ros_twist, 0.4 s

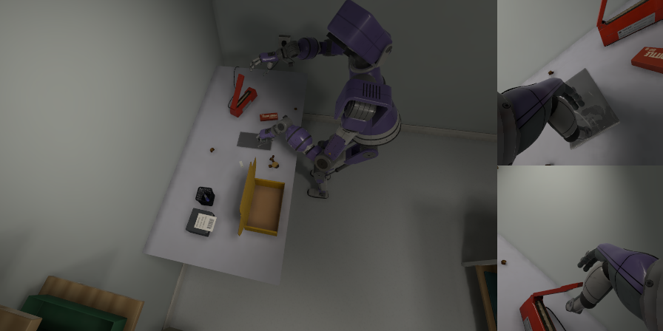R 571 -158 1054, 54 20 -82, 77 28 57, 72, tips 15 3 124, 24 90 126, 6 90 125, -10 40 66. L 460 128 780, 0 0 -100, -100 -8 0, 47, tips 15 -16 124, 24 -77 126, 7 -79 126, -10 -40 66. Base. Camera 275 896 1972, 18 -43 -89, -96 -25 -8

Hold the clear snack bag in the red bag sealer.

right_twist: {linear: {x: 0.000, y: 0.000, z: 0.000}, angular: {x: 0.00, y: 0.00, z: 0.00}}
right_gripper: {position: 0.072}
right_thumb: {thumb_x: 0.000, thumb_y: 0.000, thumb_z: 0.000}
right_index: {index_x: 0.000, index_y: 0.000, index_z: 0.000}
right_middle: {middle_x: 0.000, middle_y: 0.000, middle_z: 0.000}
right_ring: {ring_x: 0.000, ring_y: 0.000, ring_z: 0.000}
left_twist: {linear: {x: 0.006, y: -0.007, z: -0.024}, angular: {x: 0.00, y: 0.00, z: 0.00}}
left_gripper: {position: 0.050}
left_thumb: {thumb_x: 0.000, thumb_y: 0.000, thumb_z: 0.000}
left_index: {index_x: 0.000, index_y: 0.000, index_z: 0.000}
left_middle: {middle_x: 0.000, middle_y: 0.000, middle_z: 0.000}
left_ring: {ring_x: 0.000, ring_y: 0.000, ring_z: 0.000}
cmd_vel: {linear: {x: 0.000, y: 0.000}, angular: {z: 0.000}}
